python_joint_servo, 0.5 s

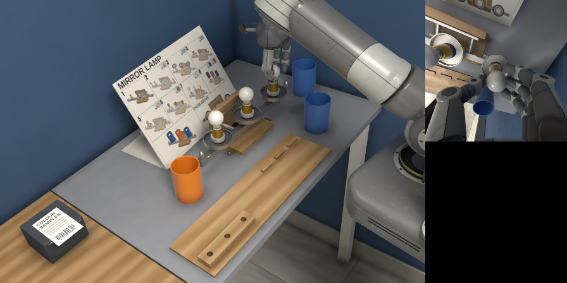R joints -22 56 -63 85 28 81 -8, 667 -171 175, 3 -3 -100, 47 -88 4, 38, tips 0 -31 176, 30 23 177, 0 31 178, -30 23 177. Torso joints 814. Base. Camera -240 796 948, 62 -48 -62, -66 -74 -9
arm.servo_j([-0.392, 0.985, -1.093, 1.482, 0.496, 1.411, -0.144])
arm.gripper.move(0.038)
arm.move_thumb(0.000, -0.031, 0.176)
arm.move_index(0.030, 0.023, 0.177)
arm.move_middle(0.000, 0.031, 0.178)
arm.move_ring(-0.030, 0.023, 0.177)
torso.move(0.814)
base.move(0.000, 0.000, 0.000)

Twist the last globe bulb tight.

arm.servo_j([-0.451, 1.178, -1.334, 1.439, 0.610, 1.659, 0.744])
arm.gripper.move(0.023)
arm.move_thumb(0.000, -0.022, 0.173)
arm.move_middle(0.000, 0.022, 0.177)
